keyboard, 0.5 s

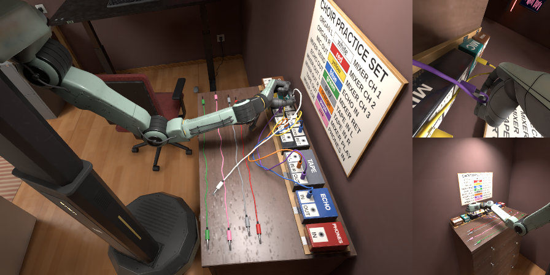R 272 686 764, 97 23 4, -4 -2 100, 0, tips 23 44 128, 25 69 130, 8 54 75, -13 51 67. Base. Camera 797, -9 76 65, 99 12 0

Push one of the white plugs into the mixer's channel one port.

> f5
